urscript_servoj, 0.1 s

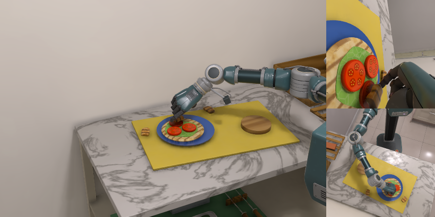R joints 81 32 -85 59 117 -48 -96, 740 -89 61, 57 7 -82, -11 99 1, 28, tips 14 17 124, 15 77 126, 7 44 65, -10 42 58, -21 41 52. Torso joints 653. Base. Camera -252 973 920, 62 -61 -49, -71 -70 -1
servoj([1.4213, 0.5608, -1.4769, 1.0281, 2.0485, -0.8325, -1.6766])
rq_move(180)
set_thumb([0.014, 0.017, 0.124])
set_index([0.015, 0.077, 0.126])
set_middle([0.007, 0.044, 0.065])
set_ring([-0.010, 0.042, 0.058])
set_little([-0.021, 0.041, 0.052])
set_torso([0.653])
set_base([0.000, 0.000, 0.0000])

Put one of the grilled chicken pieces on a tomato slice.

servoj([1.4054, 0.5587, -1.4737, 1.0250, 2.0420, -0.8207, -1.6858])
rq_move(220)
set_thumb([0.014, 0.020, 0.124])
set_index([0.015, 0.074, 0.126])
set_middle([0.007, 0.044, 0.064])
set_ring([-0.010, 0.042, 0.057])
set_base([0.000, 0.000, -0.0002])
